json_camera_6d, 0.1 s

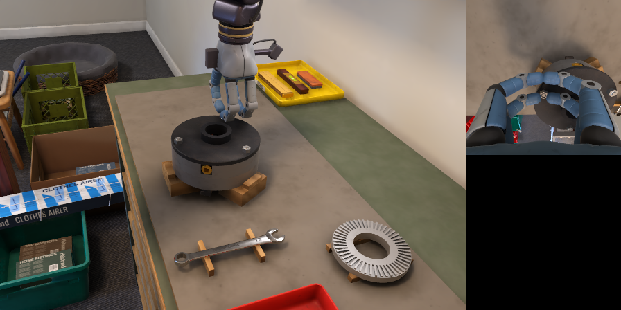R -2 -78 787, -5 83 56, 35 54 -76, 0, tips 18 -6 131, 18 7 131, -18 12 131, -18 -12 131. Base. Camera 483, 4 -83 -56
{"arm": {"position": [-0.002, -0.078, 0.787], "rotation": [0.934, -0.163, 0.318, 0.355, 0.538, -0.765], "gripper": 0.000, "thumb": [0.018, -0.006, 0.131], "index": [0.018, 0.007, 0.131], "middle": [-0.018, 0.012, 0.131], "ring": [-0.018, -0.012, 0.131]}, "base": [0.000, 0.000, 0.000]}

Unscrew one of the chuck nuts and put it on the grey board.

{"arm": {"position": [-0.004, -0.080, 0.790], "rotation": [0.842, -0.269, 0.467, 0.537, 0.493, -0.684], "gripper": 0.000, "thumb": [0.018, -0.006, 0.129], "index": [0.018, 0.004, 0.128], "middle": [-0.018, 0.006, 0.128], "ring": [-0.018, -0.007, 0.129]}, "base": [0.000, 0.000, 0.000]}
